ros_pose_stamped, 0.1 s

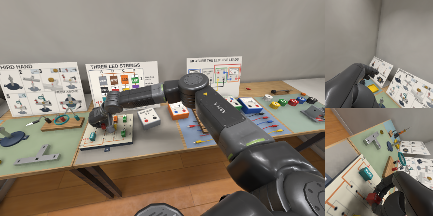R 578 65 68, 34 -7 -94, 26 96 2, 12, tips 14 32 124, 24 60 125, 6 60 126, -10 43 56, -22 42 51. L 435 370 440, 77 -22 -60, -50 -79 -35, 96, tips 15 12 123, 21 -106 124, 4 -106 125, -13 -107 122, -28 -104 102. Base. Head -25 40. Camera 100 -34 561, 65 -33 -69, -43 -90 3
right_pose: {position: {x: 0.5777, y: 0.0651, z: 0.0677}, orientation: {x: 0.133, y: 0.975, z: -0.014, w: 0.178}}
right_gripper: {position: 0.0124}
right_thumb: {thumb_x: 0.0144, thumb_y: 0.0323, thumb_z: 0.1240}
right_index: {index_x: 0.0239, index_y: 0.0598, index_z: 0.1251}
right_middle: {middle_x: 0.0063, middle_y: 0.0598, middle_z: 0.1256}
right_ring: {ring_x: -0.0103, ring_y: 0.0429, ring_z: 0.0562}
right_little: {little_x: -0.0220, little_y: 0.0417, little_z: 0.0508}
left_pose: {position: {x: 0.4352, y: 0.3698, z: 0.4399}, orientation: {x: -0.835, y: 0.320, z: -0.446, w: 0.036}}
left_gripper: {position: 0.0960}
left_thumb: {thumb_x: 0.0150, thumb_y: 0.0120, thumb_z: 0.1231}
left_index: {index_x: 0.0211, index_y: -0.1056, index_z: 0.1242}
left_middle: {middle_x: 0.0040, middle_y: -0.1062, middle_z: 0.1253}
left_ring: {ring_x: -0.0126, ring_y: -0.1069, ring_z: 0.1215}
left_little: {little_x: -0.0282, little_y: -0.1044, little_z: 0.1022}
base: {forward: 0.0000, left: 0.0000, turn_left: 0.000}
head: {pan: -0.444, tilt: 0.699}

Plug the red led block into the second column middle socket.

right_pose: {position: {x: 0.5774, y: 0.0650, z: 0.0586}, orientation: {x: 0.130, y: 0.976, z: -0.012, w: 0.176}}
right_gripper: {position: 0.0005}
right_thumb: {thumb_x: 0.0160, thumb_y: 0.0543, thumb_z: 0.1160}
right_index: {index_x: 0.0215, index_y: 0.0490, index_z: 0.1212}
right_middle: {middle_x: 0.0053, middle_y: 0.0488, middle_z: 0.1199}
right_ring: {ring_x: -0.0107, ring_y: 0.0423, ring_z: 0.0560}
right_little: {little_x: -0.0214, little_y: 0.0413, little_z: 0.0510}
left_pose: {position: {x: 0.4352, y: 0.3694, z: 0.4400}, orientation: {x: -0.835, y: 0.320, z: -0.446, w: 0.037}}
head: {pan: -0.442, tilt: 0.697}
